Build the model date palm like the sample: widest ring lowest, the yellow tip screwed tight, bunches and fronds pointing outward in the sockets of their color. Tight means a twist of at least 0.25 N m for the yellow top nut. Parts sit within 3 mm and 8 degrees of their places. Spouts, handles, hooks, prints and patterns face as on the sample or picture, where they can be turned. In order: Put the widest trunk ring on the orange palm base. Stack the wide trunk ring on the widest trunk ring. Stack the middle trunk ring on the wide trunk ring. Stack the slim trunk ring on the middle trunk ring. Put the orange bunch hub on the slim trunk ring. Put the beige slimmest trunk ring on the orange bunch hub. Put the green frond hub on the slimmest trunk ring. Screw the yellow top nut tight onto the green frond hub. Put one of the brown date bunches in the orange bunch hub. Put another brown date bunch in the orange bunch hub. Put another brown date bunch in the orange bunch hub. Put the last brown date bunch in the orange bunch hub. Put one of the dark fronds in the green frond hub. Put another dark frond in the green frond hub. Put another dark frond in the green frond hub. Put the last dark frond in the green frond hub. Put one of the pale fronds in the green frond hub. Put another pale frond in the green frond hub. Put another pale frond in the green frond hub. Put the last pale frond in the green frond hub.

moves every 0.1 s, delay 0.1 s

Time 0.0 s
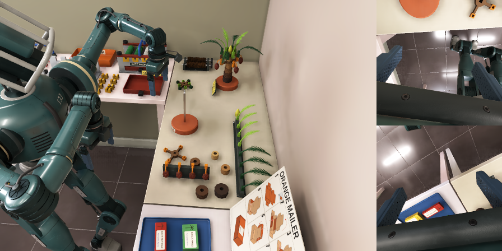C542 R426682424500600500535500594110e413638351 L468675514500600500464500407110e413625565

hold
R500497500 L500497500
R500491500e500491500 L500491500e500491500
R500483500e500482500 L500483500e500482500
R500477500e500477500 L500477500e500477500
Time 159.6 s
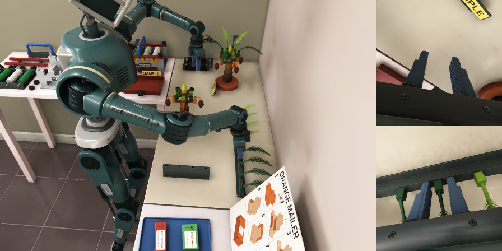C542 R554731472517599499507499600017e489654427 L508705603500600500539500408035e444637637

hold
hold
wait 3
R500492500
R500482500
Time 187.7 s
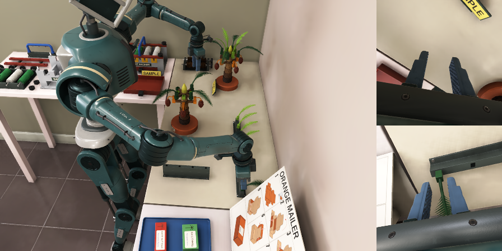C542 R551724428516599498508500600026e476647400 L508705603500600500539500408035e444637637

R500499500
hold
R500501500
R500507501
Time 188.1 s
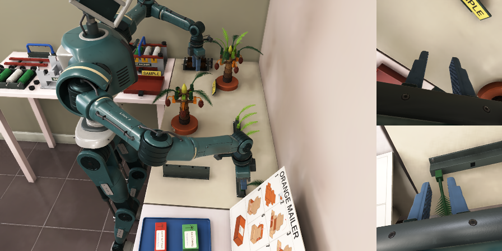C542 R551724428517599498507500600026e476647399 L508705603500600500539500408035e444637637

R500514501
R499517501
R499516501501499500500
R500510500
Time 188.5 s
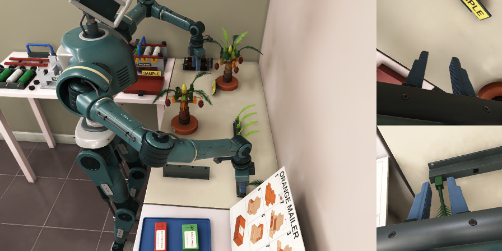C542 R551730428517599499507500600026e476650401 L508705603500600500539500408035e444637637

R500503500500500500500
hold
R500499500500500500474
R500500500
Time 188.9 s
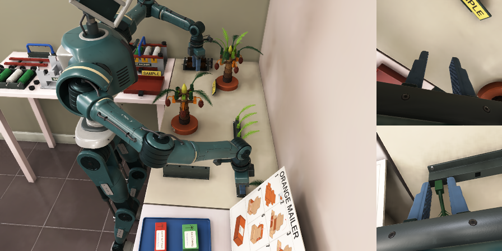C542 R551731428517599499507500600023e477651401 L508705603500600500539500408035e444637637

hold
hold
hold
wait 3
R501492500e502492500
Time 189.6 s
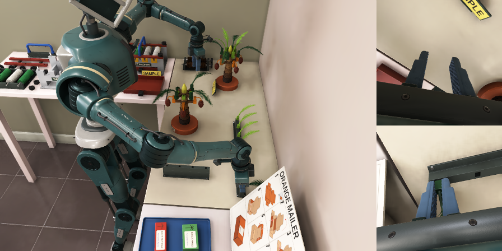C542 R551731428517599499507500600010e477651401 L508705603500600500539500408035e444637637

R500484501
R497481502
R492484504
R486486506
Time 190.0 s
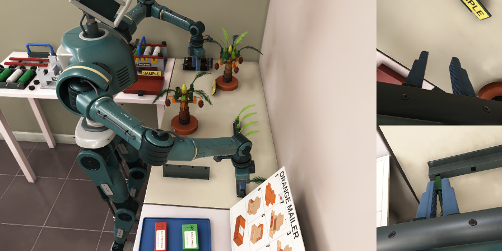C542 R550725429517599499507500600010e476646399 L508705603500600500539500408035e444637637

R481486509
R475479516
R470472524500502500500
R469468530500512500500
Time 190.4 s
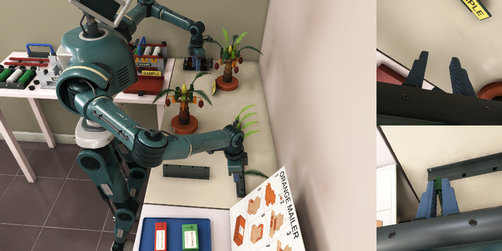C542 R540717434517599499507500600010e471641393 L508705603500600500539500408035e444637637

R471467533500523500500
R476468533500532500500
R480470531500537500500
R483472529500539500500
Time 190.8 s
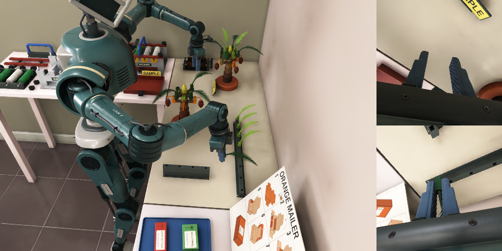C542 R529703448516598492543500590010e473635395 L508705603500600500539500408035e444637637

R485474528500539500500
R486477526500540500500e515487520
R487478525500540499500e514486521
R487480524499540499500
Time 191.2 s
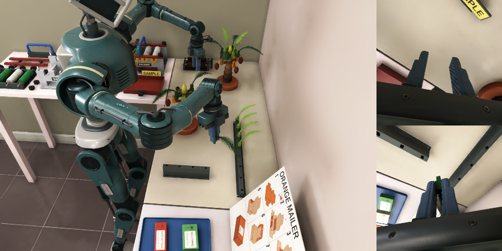C542 R522692459509598484585500552010e480630404 L508705603500600500539500408035e444637637

R487481524499539500500
R487482525500539500500
R487482525500540500500
R486483525499540500500
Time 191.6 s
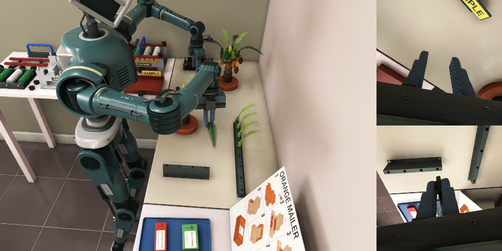C542 R516684469499598481600500497010e485626413 L508705603500600500539500408035e444637637

R486484526499540500500
R487486526499539500500e506490518
R487486527500539500500e505489517
R486487527500540500500e504491515
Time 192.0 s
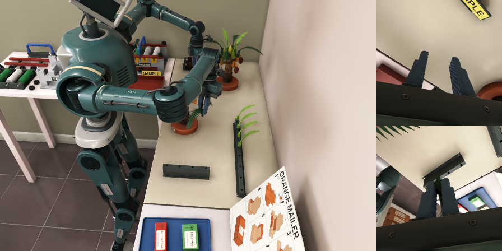C542 R510677480488598483581500442010e488622421 L508705603500600500539500408035e444636637

R486488528500540501500e503492514
R486489530500539501500
R486490531500539501500
R486491532500540500500
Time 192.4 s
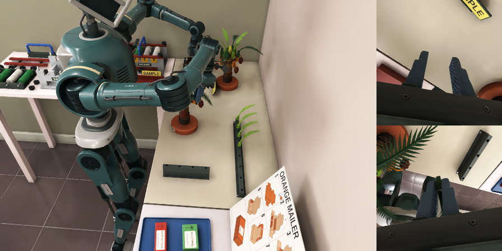C542 R504672493480598492535500406010e489619427 L508705603500600500539500408035e444637637

R486492532500539501500
R487494530500534501500
R489496526500528501500
R491498519500520500500
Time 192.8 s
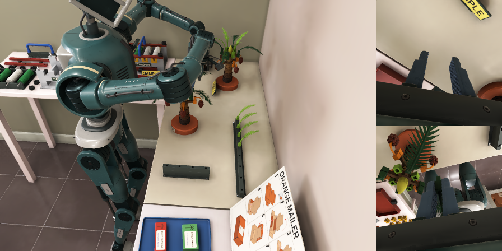C542 R498669506478597504483500401010e489615432 L508705603500600500539500408035e444637637

R493499515500515500500
R493499518501518500500
R490500526501523501500
R485503537501529501500
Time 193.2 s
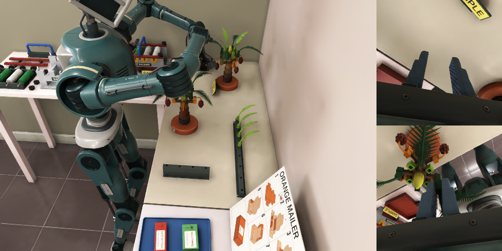C542 R495669514479597510456500410010e489613436 L508705603500600500539500408035e444637637

R481508545500532501500
R481518542500523500500
R485527534501511500500
R491527520501503500500
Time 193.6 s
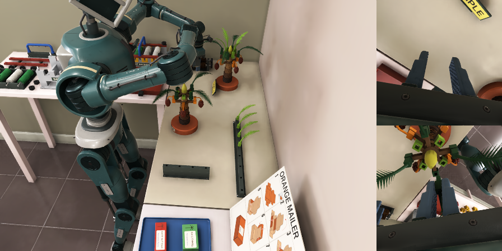C542 R487674532484597517427500432010e490612449 L508705603500600500539500408035e444637637

R497521508
R500511502
R500504500
hold
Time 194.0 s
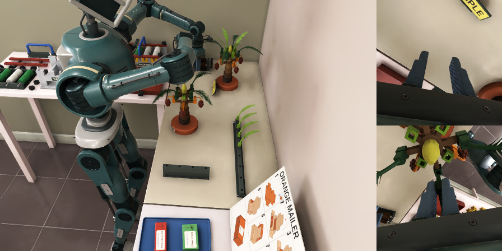C542 R486682535484597518426500433010e491615452 L508705603500600500539500408035e444637637

hold
R500501499
R500503499
R500505500
R500505500
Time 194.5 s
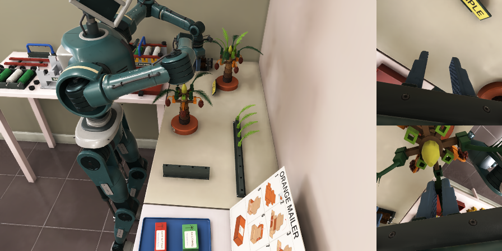C542 R486683535484597518426500433010e491615451 L508705603500600500539500408035e444637637

R500505500
R500505500
R500506500
R500506500
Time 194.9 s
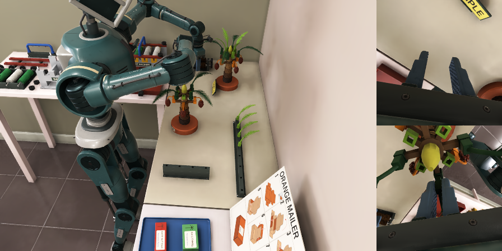C542 R486685535484597518426500433010e491617452 L508705603500600500539500408035e444637637

R500506500
R500506500
R500506500
R500506500
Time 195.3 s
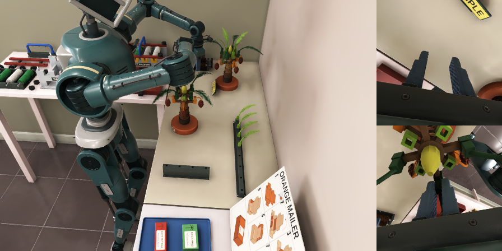C542 R485687535484597518426500433010e491618452 L508705603500600500539500408035e444637637

R500506500
R500506500
R500507500
hold
hold
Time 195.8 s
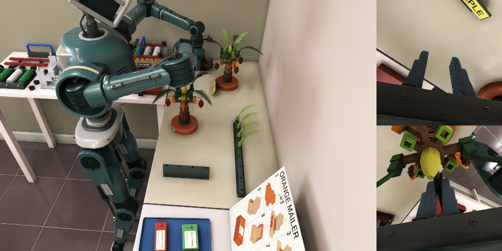C542 R485688535484597518426500433010e491618452 L508705603500600500539500408035e444637637

R500504499
R500502499499500500510
R500501500499500500509
hold
R500499500
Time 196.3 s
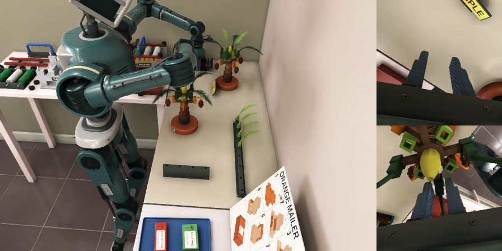C542 R485688535484597517426500433019e491618452 L508705603500600500539500408035e444637637

R500498500 L500499500
R501493499 L500493500
R502486498 L501484499
R502484498 L503470496
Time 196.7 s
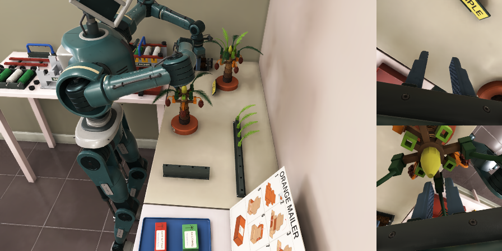C542 R486685535484597517426500433019e491616451 L508702603500600500539500408035e443636637

R500484497 L506460491500501501491
R499479491 L512456481e519485493
R499474482500499500500 L519459472500502500500
R498474467500495499500 L522471467500503500500
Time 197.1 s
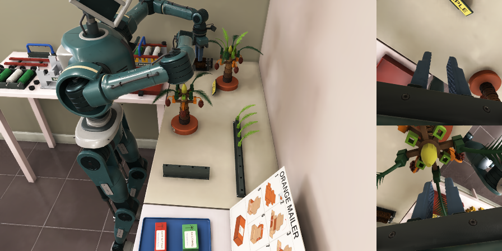C542 R486676531484597517426500433019e490612447 L513684595499600500537500407026e451631635

R497478455498490498500 L522485467500504500500
R497485453497487498500 L518493474500504500500
R497491457497486497500 L513498481500503500500
R498496467498488498500 L514502480500503500500
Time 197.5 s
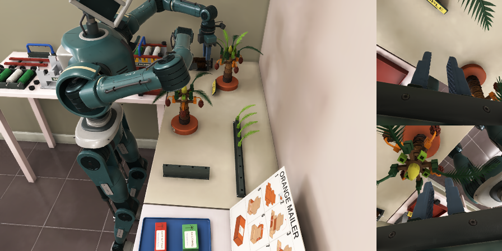C542 R485669512485598512439501421019e486608430 L521680584499600500532501405026e462627629

R499498477498490498500 L518504474500505500500
R500499478498490498500 L524509466500507500500
R499499473498488497500 L528514459500508499500e536497470
R499501461497482496500 L529520456500509499500e536499466
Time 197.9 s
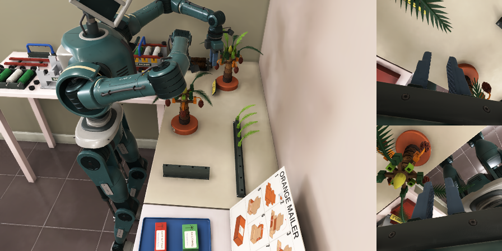C542 R484668501487599507452501412019e484609422 L531683570499600500524501403026e476626619

R498504451497477494500 L528525457500510499500
R498508446498473493500e479507456 L527529461500509500500
R499511446498471492500 L524529465499508500500
R499515447499470492500 L517525474499507499500
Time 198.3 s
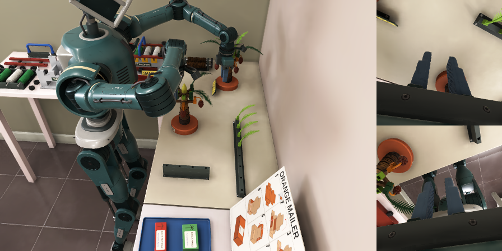C542 R484671479497600501489501401019e475612404 L542695553499600500510501401026e489629603

R499519448499470492500 L512519482500505499500
R499522450500470492500 L510515486500504499500
R499525452501470492500 L510517485500504499500
R498528453502471492500 L514525479500505500500
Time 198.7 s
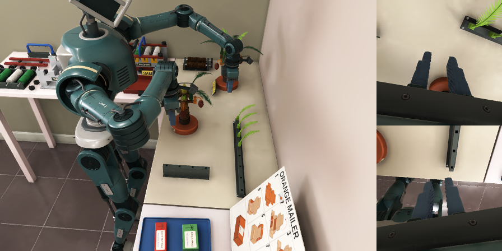C542 R483681457508600503533500406019e457624383 L547702546500600500504500400026e494634596

R498529454503472493500 L519532473500506500500
R498530455504474494500 L520536470500506500500
R498531456504476495500 L519536472500506499500
R497530459503479496500 L513530480500504499500
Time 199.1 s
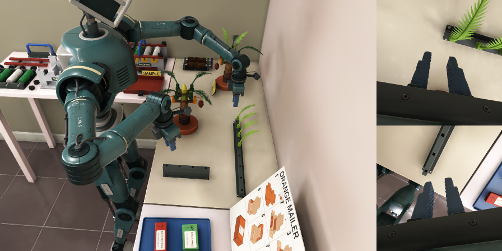C542 R483694438514598514566501425019e429635371 L556717534499600501495501400026e499643579

R498528464502483496500 L508521489500502499500
R498524475501489498500 L504511496
R499517486501494499500
R500509494500497499500
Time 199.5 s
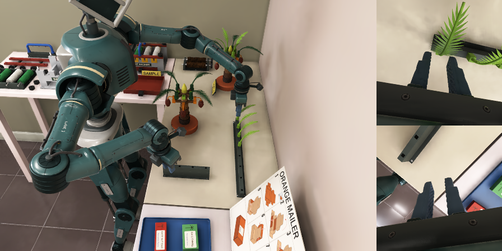C542 R482704427515597519578500438019e416638370 L558723531500600501493501400026e500647573

R500503498
R500500500500500500500
hold
hold
L500507500
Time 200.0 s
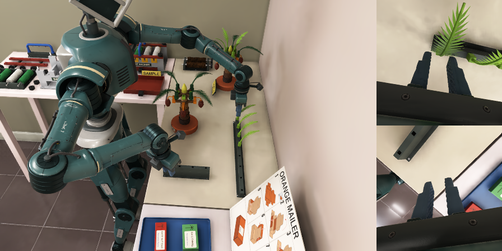C542 R482705426515597519579500439019e415638370 L558723531500600501493501400026e500647574

L500514500e500503495
R500500500 L500517500499501501500e499506495
L500514500
L499510500500500500500
